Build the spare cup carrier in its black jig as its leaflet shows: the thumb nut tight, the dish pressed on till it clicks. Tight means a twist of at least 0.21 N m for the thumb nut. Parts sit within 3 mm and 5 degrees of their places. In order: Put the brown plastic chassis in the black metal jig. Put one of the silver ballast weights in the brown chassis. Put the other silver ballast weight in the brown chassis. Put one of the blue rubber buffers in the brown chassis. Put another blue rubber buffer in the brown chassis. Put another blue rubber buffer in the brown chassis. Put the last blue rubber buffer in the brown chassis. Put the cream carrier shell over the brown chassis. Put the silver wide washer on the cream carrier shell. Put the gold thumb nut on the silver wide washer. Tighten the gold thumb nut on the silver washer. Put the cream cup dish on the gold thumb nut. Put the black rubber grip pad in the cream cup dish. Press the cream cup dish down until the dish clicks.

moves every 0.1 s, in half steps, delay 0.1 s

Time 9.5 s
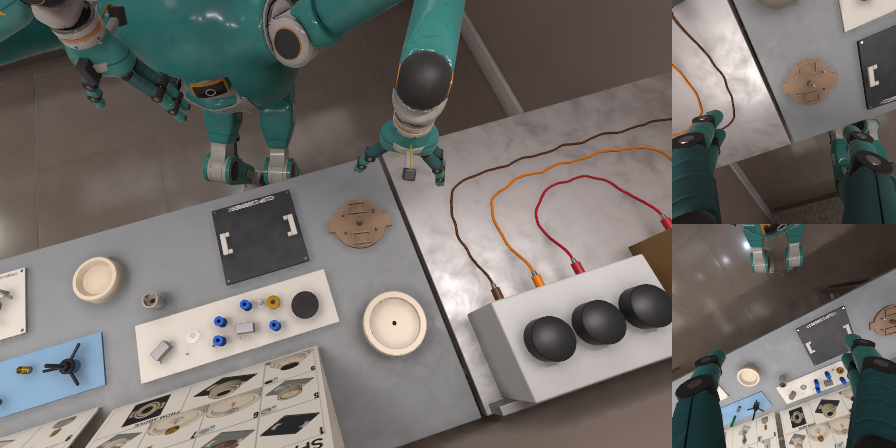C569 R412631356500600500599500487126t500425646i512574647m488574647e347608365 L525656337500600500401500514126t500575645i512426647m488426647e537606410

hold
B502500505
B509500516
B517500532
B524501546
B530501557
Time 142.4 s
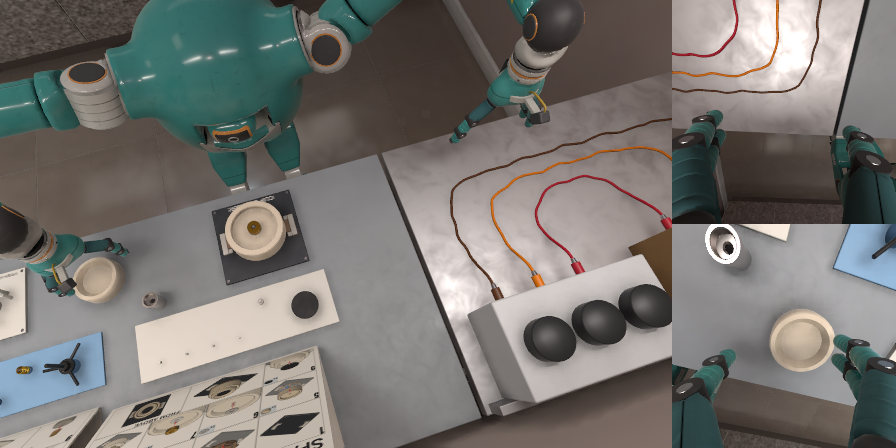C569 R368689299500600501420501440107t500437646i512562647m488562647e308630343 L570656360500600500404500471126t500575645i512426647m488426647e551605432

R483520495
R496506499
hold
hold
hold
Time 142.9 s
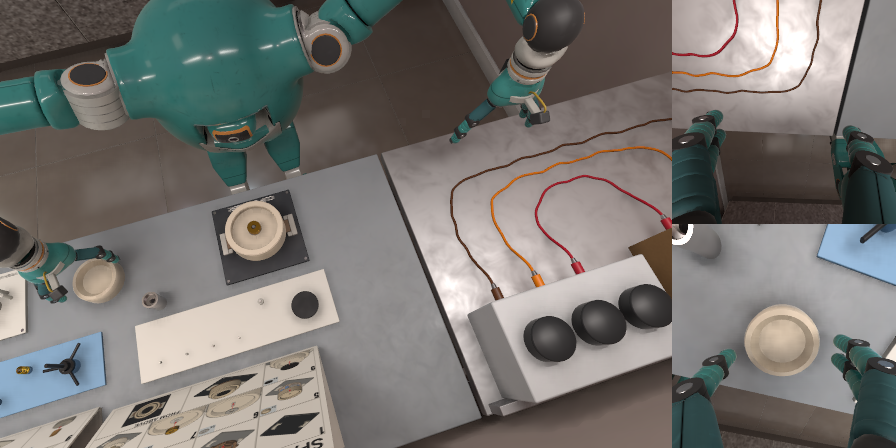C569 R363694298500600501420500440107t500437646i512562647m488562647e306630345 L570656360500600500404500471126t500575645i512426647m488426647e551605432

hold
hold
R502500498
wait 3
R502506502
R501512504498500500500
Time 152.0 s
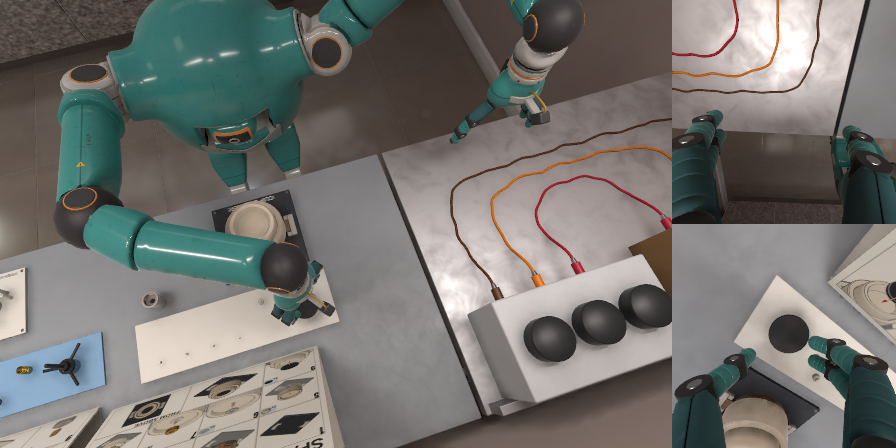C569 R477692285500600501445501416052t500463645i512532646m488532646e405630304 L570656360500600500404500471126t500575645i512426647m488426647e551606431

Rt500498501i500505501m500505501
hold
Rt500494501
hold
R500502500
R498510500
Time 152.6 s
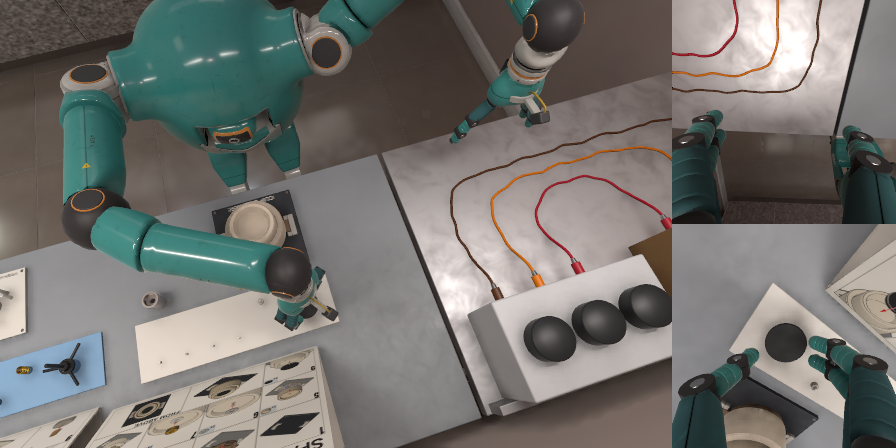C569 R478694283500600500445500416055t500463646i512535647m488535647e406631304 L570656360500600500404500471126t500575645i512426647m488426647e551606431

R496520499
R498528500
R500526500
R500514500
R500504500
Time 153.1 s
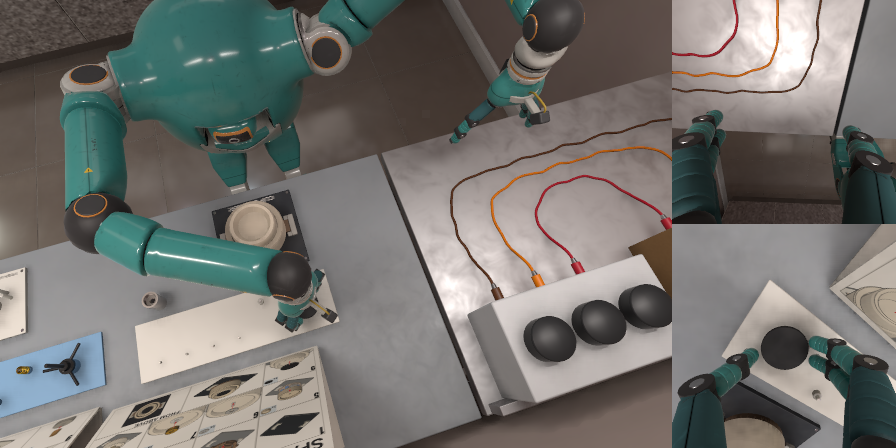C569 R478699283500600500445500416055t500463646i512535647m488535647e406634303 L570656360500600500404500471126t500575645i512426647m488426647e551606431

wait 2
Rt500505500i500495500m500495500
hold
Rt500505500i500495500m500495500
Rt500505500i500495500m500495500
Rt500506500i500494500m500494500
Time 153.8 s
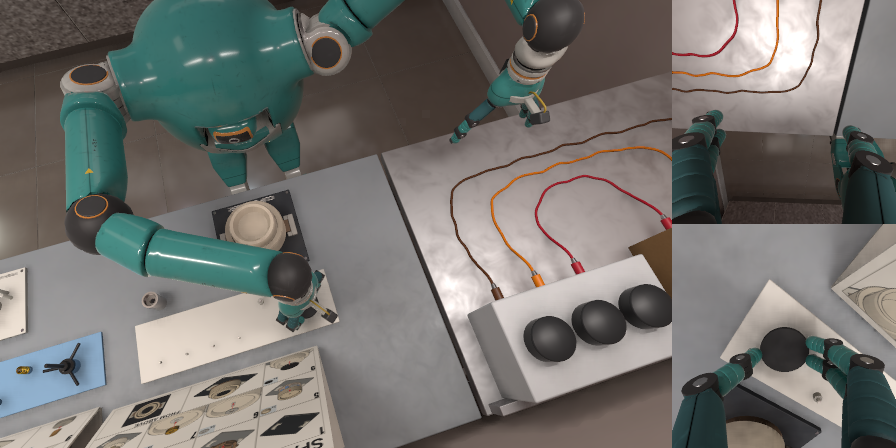C569 R478699283500600500445500416046t500468646i512531647m488531647e406634303 L570656360500600500404500471126t500575645i512426647m488426647e551606431

Rt500501500i500498500m500499500
Rt500503499i500498499m500497499
Rt500506498i500496498m500496498
Ri500496499
R500500500t500506499i500495499m500495499
R500498500t500505499
Rt500505499i500495499m500495499
R500498500t500506498i500495499m500495499
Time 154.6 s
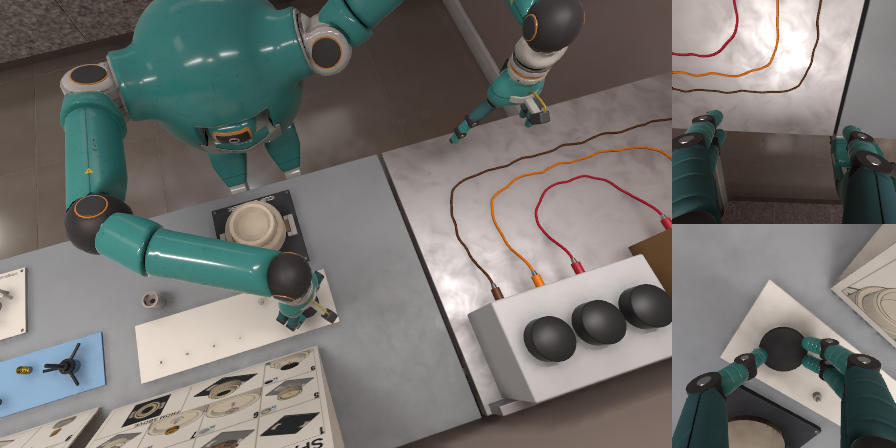C569 R478699283500600500445500416038t500473645i512527646m488528646e406634303 L570656360500600500404500471126t500575645i512426647m488426647e551606431

R500496500
hold
R500496500
R500490502
R497470504e497480504
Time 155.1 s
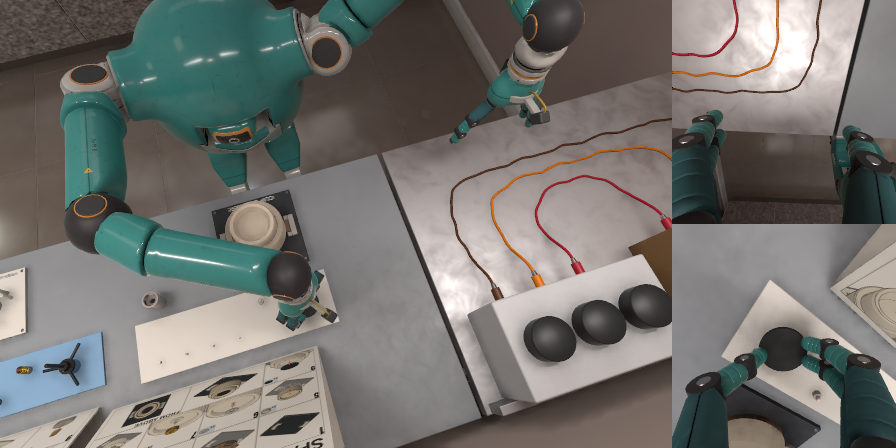C569 R478698283500600500445500416038t500473645i512527646m488527646e406634303 L570656360500600500404500471126t500575645i512426647m488426647e551606431

R490450513500502500500e491464505
R477442533500506500500
R461444557502508500500
R448456573502510500500
R440468586500512502500e433458502
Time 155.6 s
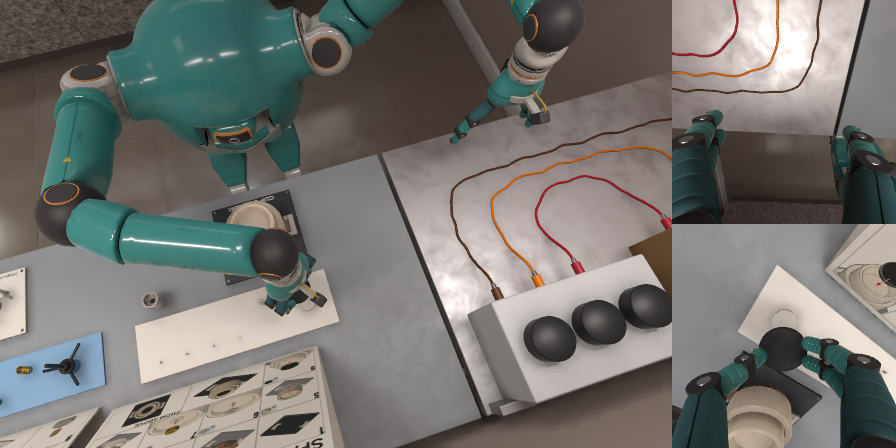C569 R473686290501600500442500418038t500473645i512527646m488527646e399625303 L570656360500600500404500471126t500575645i512426647m488426647e551606431

R437474591500512502500e436458506
R437478593502510500500e440462509
R438484590502510500500e446468510
R446494577502510500500e458478510
R461508557
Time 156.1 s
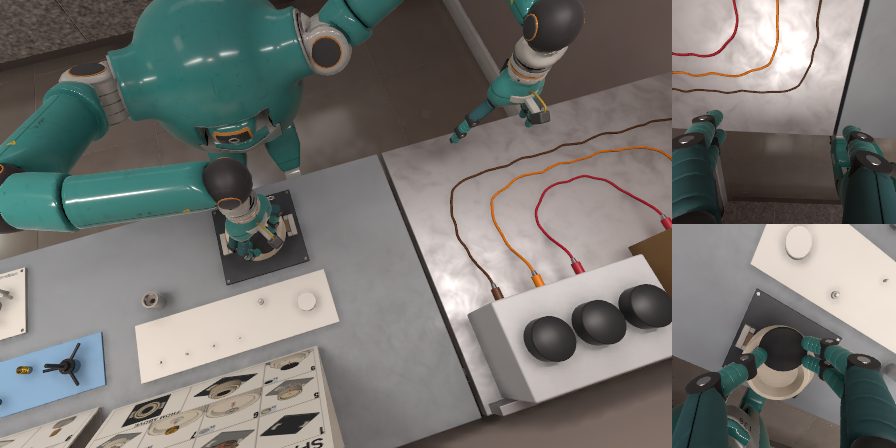C569 R456679315501600499434500425038t500473645i512527646m488527646e382614305 L570656360500600500404500471126t500575645i512426647m488426647e551606431

R476516537504502503500
R489510517502502502500
hold
hold
R500504498
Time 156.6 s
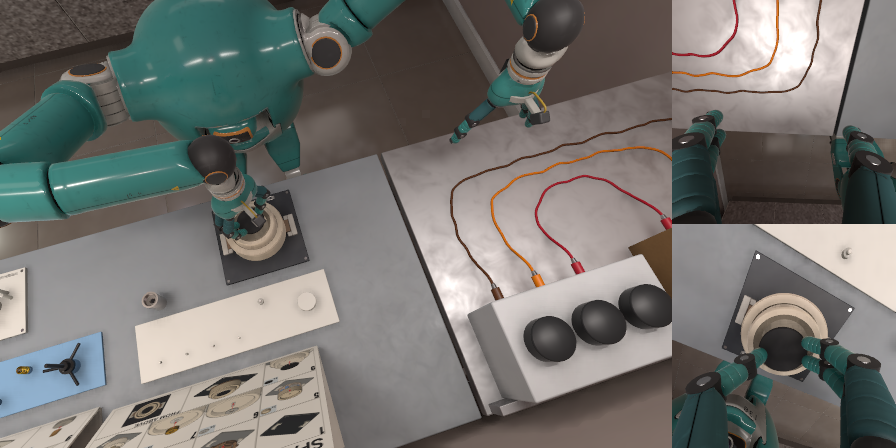C569 R450681323500600500432500427038t500473645i512527646m488527646e378613306 L570656360500600500404500471126t500575645i512426647m488426647e551606431

R498508498
R498510498
R500512500
R500516500
R500516500
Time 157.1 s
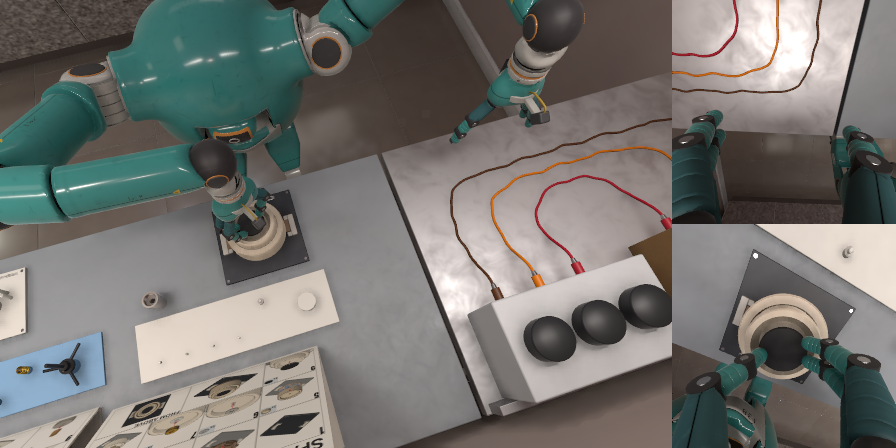C569 R449683323500600500432500427038t500473645i512527646m488527646e378614305 L570656360500600500404500471126t500575645i512426647m488426647e551606431

hold
R500502500500500498500
hold
hold
Rt500506499
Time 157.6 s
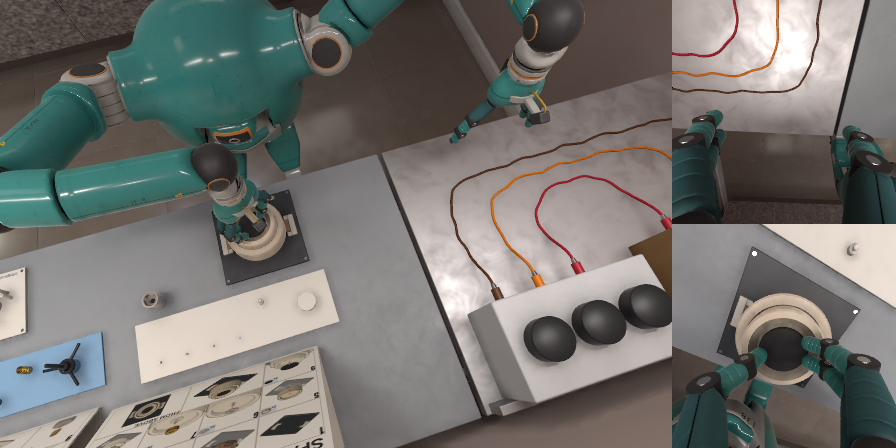C569 R449685323500600500432500427038t500473645i512527646m488527646e378615305 L570656360500600500404500471126t500575645i512426647m488426647e551606431

Rt500504499i500497499m500497499
Rt500499500i500501500m500501500
Rt500496501i500503501m500503501
hold
Rt500496501
R500498500i500502500m500502500
R500492500t500499500i500503500
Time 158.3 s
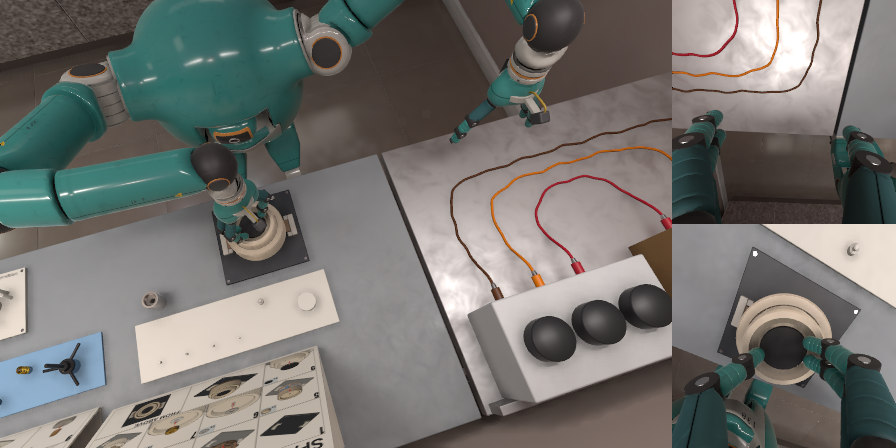C569 R449685323501600500432501427043t500469646i512529647m488529647e378615305 L570656360500600500404500471126t500575645i512426647m488426647e551606431

R500482498i500502500
R500466498
R500452500
R500442502
R500440500
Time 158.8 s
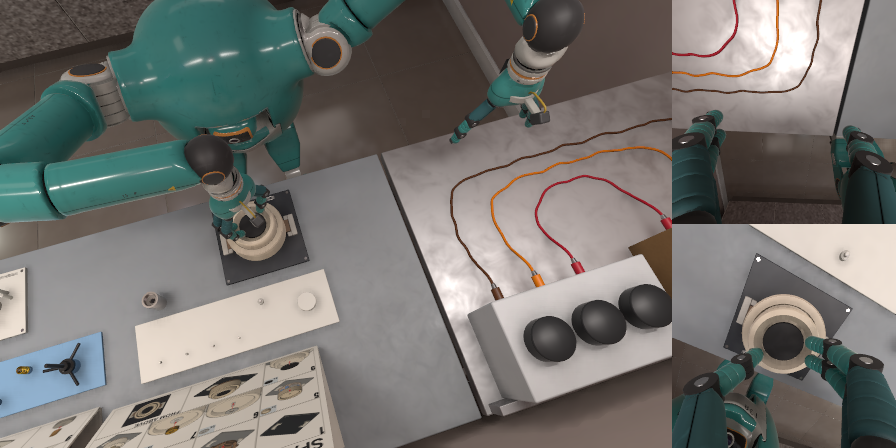C569 R449678323501600500432501427045t500468646i512531647m488531647e377612306 L570656360500600500404500471126t500575645i512426647m488426647e551606431

R498450500e496476514
R498466498e498480512
R500482500
hold
hold
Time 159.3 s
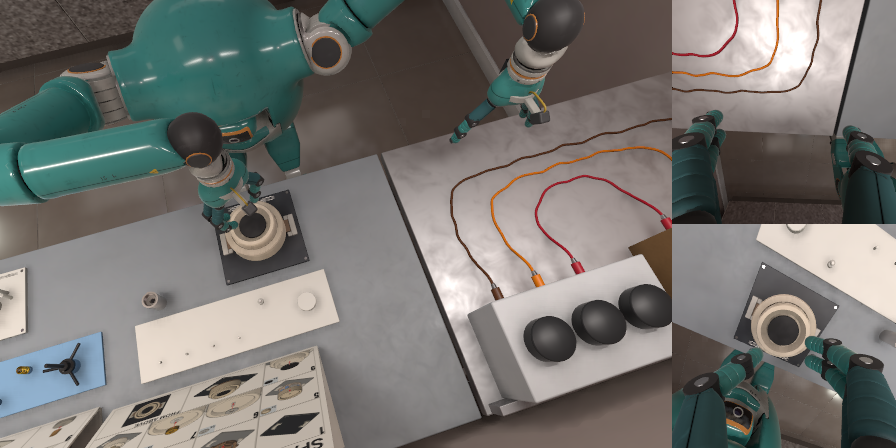C569 R449667323501600500432501427046t500468646i512531647m488531647e376607309 L570656360500600500404500471126t500575645i512426647m488426647e551606431

hold
hold
hold
hold
hold
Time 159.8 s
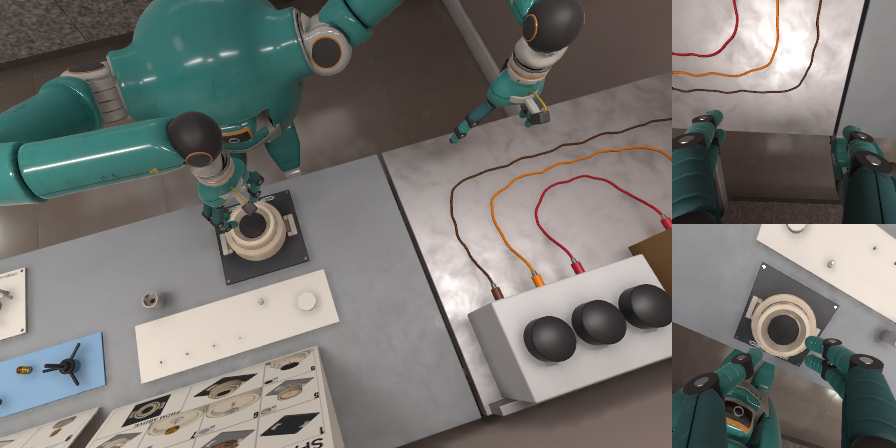C569 R449667323501600500432501427046t500468646i512531647m488531647e376607309 L570656360500600500404500471126t500575645i512426647m488426647e551606431

hold
hold
hold
hold
hold
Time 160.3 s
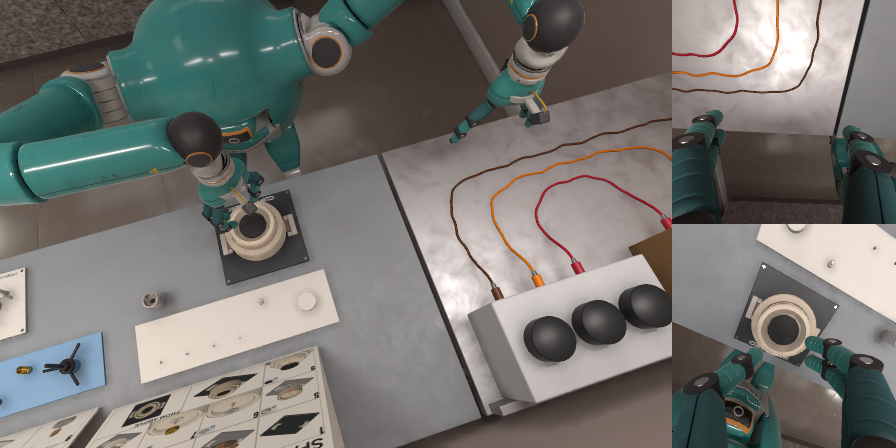C569 R449667323501600500432501427046t500468646i512531647m488531647e376607309 L570656360500600500404500471126t500575645i512426647m488426647e551606431

done
